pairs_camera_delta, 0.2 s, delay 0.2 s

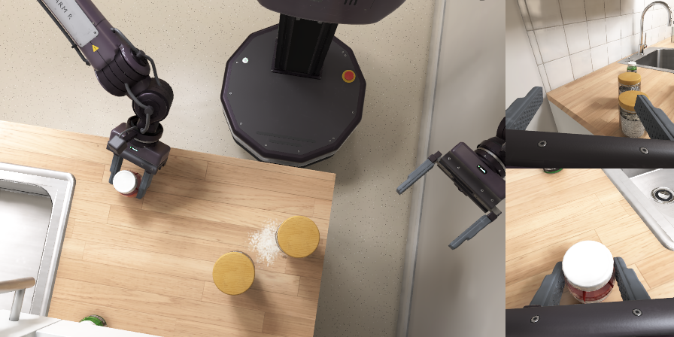R -258 34 1033, -36 77 53, -88 -46 8, 55. L 292 76 826, -77 64 -1, -61 -72 32, 110. Camera 1981, -1 -14 -99

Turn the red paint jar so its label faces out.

R: position x=+0 y=+0 z=+3 rotation rx=+0.0 ry=+0.9 rz=+8.4 grip=-11 | L: position x=+0 y=+0 z=+0 rotation rx=-0.1 ry=+0.0 rz=+0.0
